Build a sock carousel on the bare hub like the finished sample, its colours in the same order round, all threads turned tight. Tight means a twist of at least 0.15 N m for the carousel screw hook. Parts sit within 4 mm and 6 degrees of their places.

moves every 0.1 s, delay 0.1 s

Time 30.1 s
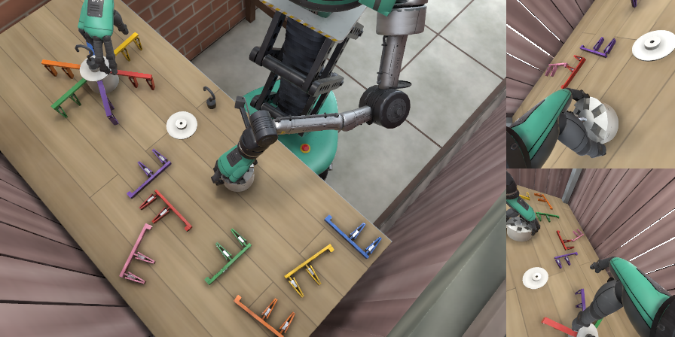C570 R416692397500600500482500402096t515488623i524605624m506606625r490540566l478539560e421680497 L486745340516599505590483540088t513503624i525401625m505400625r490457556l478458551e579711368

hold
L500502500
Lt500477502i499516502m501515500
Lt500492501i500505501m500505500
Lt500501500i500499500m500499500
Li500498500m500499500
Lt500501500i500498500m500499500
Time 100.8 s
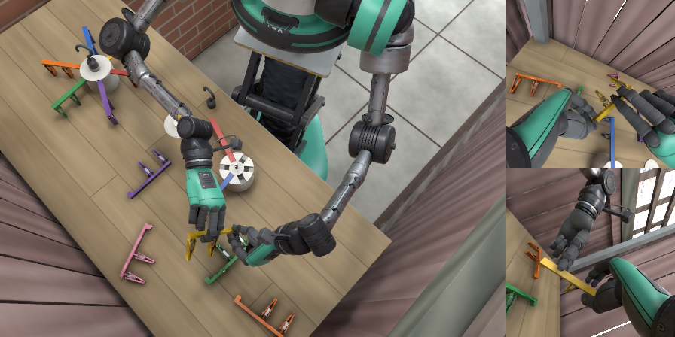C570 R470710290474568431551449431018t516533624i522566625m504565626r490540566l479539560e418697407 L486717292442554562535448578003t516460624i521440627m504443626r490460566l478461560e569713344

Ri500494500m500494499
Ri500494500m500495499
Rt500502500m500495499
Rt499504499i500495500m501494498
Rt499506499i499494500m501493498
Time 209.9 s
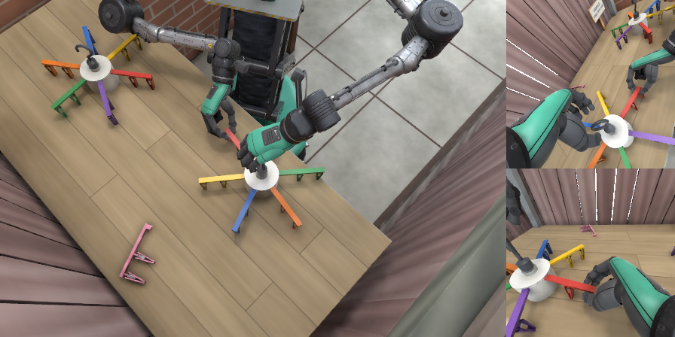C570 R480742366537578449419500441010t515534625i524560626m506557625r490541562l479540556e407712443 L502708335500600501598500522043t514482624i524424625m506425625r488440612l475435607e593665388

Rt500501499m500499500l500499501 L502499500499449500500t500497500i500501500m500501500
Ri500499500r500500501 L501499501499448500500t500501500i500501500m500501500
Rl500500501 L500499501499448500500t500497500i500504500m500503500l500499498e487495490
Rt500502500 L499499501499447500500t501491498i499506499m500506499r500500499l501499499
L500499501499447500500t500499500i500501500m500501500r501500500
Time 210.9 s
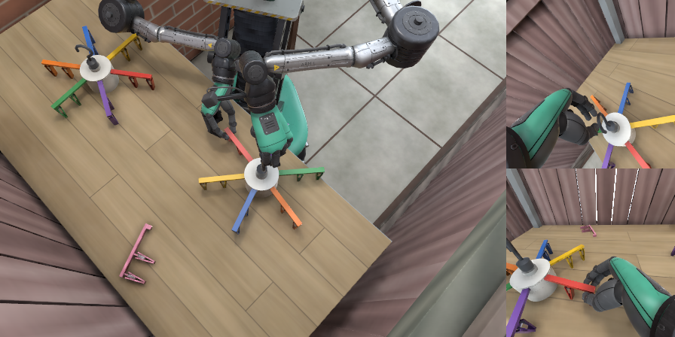C570 R480742366537578449419500441010t515534625i524560626m506557625r490541564l478539558e407712443 L503708336499600500453499588010t515465623i523440625m506440624r490460565l479461559e575662379

L498515501500448498500m500498501e452474492
L499514501500464498500e466484496
L500505501500484499500
hold
hold
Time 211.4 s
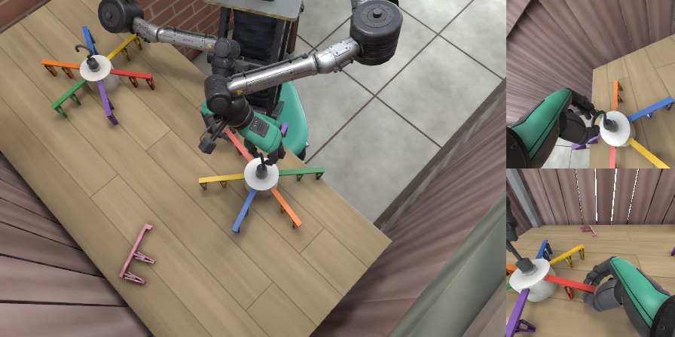C570 R480742366537578449419500441010t515534625i524560626m506557625r490541565l479539558e407712443 L502713336500600500407500537017t515470625i523437626m506437626r490460566l479461560e557653376

L500499500
hold
hold
L500510499500501500500e499499500
L500518498500506500500e501501500
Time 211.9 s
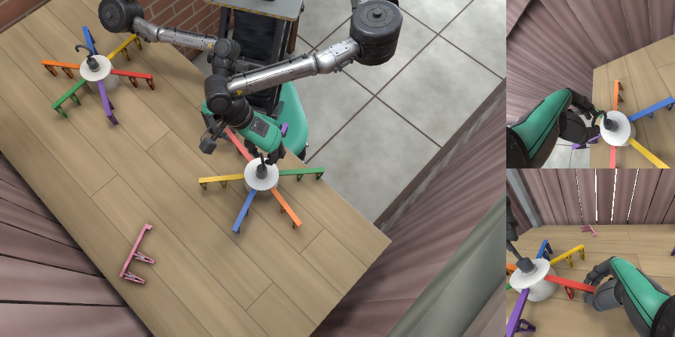C570 R480742366537578449419500441010t515534625i524560626m506557625r490541565l479539558e407712443 L502713336500600500407500537017t515470625i523437626m506437626r490460566l479461560e557653376

L501515498500526500500e516498502
L502505498500547500500e537490507
L502499499500559500500e547490511
L501499499500561500500
L500500499500562500500t499499499e552497519
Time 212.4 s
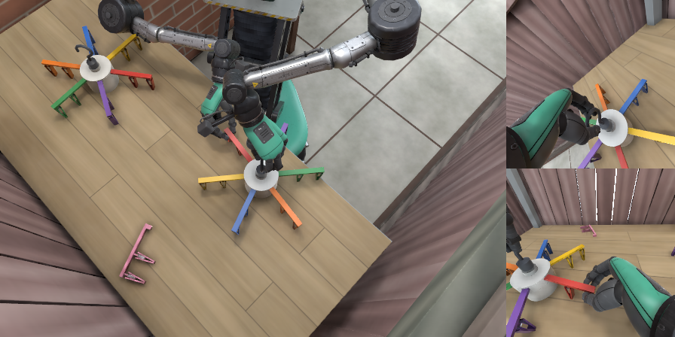C570 R480742366537578449419500441010t515534625i524560626m506557625r490541565l479539558e407712443 L503718335501600500441500581018t516470625i523437626m506437626r490460566l479461560e568651378

L500500499500561501500
L500500499500558501500
L499499499500555501500t499500500
L499499499500550501500i501500499e522502514
L499499499500545501500
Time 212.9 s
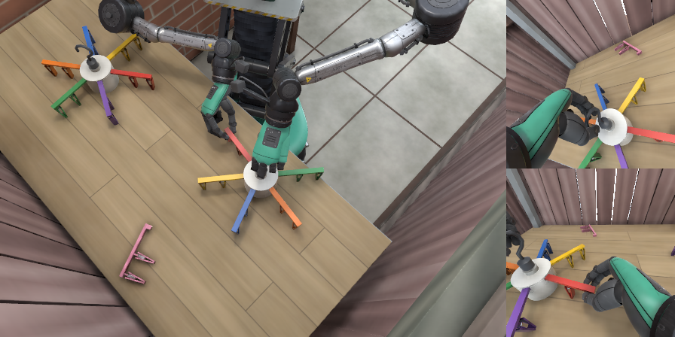C570 R480742366537578449419500441010t515534625i524560626m506557625r490541565l479539558e407712443 L503718335501600500541499591017t515469624i523437626m506437626r490460566l479461560e591652388

L499500499500541501500
L499500499500540501500
L499499499500540500500
L498499500500541500500i500500501e491524492
L498500501500547500500e482531487
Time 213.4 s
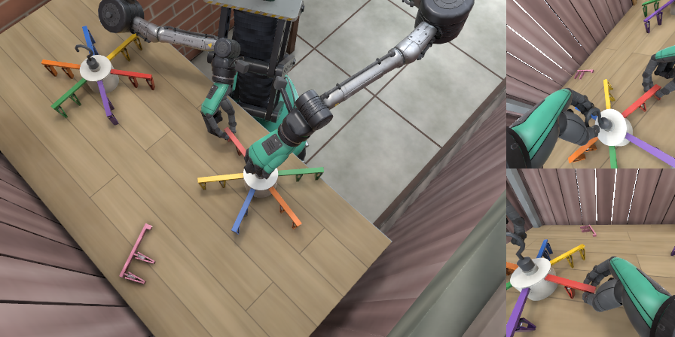C570 R480742366537578449419500441010t514534625i524560626m506557625r490541565l479539558e407712443 L502718334501600500592499539017t515469624i524437625m506437626r490460566l479461560e593655389

L499501501501555500500
L499501501501560500500
L498501502500561500500
L498500502500531500500
L500499501500485499500e513496505
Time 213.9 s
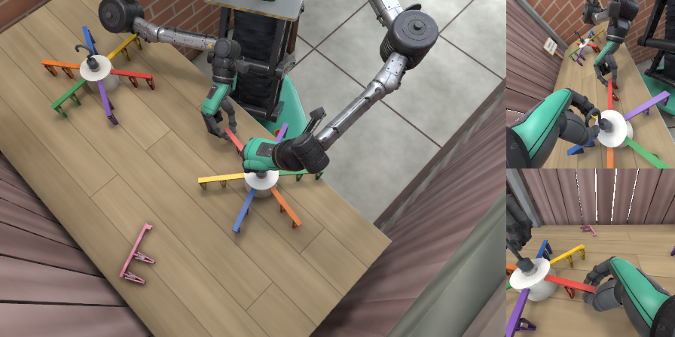C570 R480742366537578449419500441010t514534625i524560626m506557625r490541565l479539558e407712443 L501718334499600500585500447017t515469624i524438625m506437626r490460566l479461560e576666380

L504493499500452499500
L504485500500442500500
L503483500499444500500e539482522
L500483500499449501500e528478518
L499485500499453501500e518482513
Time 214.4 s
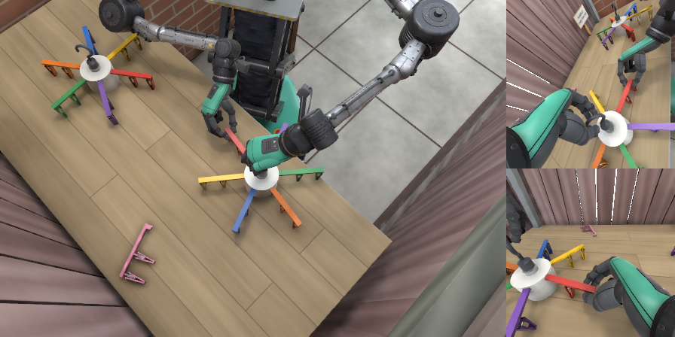C570 R481742366537578449419499441010t514534625i524560626m506557625r490541565l479539558e407712443 L502714334501600500600499509017t515469624i524437626m506437626r490460566l479461560e590661387

L500489501499454501500e511486509
L501492501499454500500e503488503
L502494501500454500500e496488498
L501497501500450500500e486490491
L500498500499446500500
